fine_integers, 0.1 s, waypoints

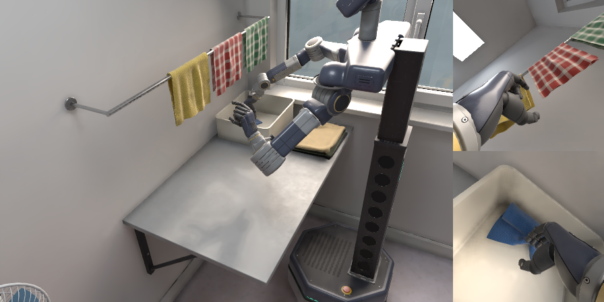R 624 -205 832, -18 8 -98, 98 -3 -19, 43, tips 15 18 124, 21 76 125, 4 76 125, -13 75 122, -27 78 109. L 509 152 1081, 98 -14 16, 17 12 -98, 39, tips 14 -9 124, 15 -84 125, 6 -44 74, -10 -40 66, -21 -39 59. Base. Camera -204 1336 1808, 45 -70 -56, -86 -50 -7
62427,-20535,83210,-21303,-20489,1181,4286,1519,1807,12419,2086,7553,12507,386,7634,12509,-1258,7517,12157,-2737,7757,10930,50892,15243,108082,-9270,12361,-12740,3937,1449,-942,12437,1499,-8395,12531,607,-4363,7430,-965,-4027,6584,-2098,-3948,5942,0,0,0

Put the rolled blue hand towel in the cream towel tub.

61188,-20329,83162,-20946,-19845,1962,3308,1518,2259,12422,2085,7014,12509,387,6962,12511,-1257,6954,12156,-2738,7169,10929,50849,15266,108098,-9279,12354,-12751,3941,1460,-921,12436,1504,-8382,12525,605,-4355,7422,-994,-4047,6509,-2153,-3965,5855,14,-72,-2
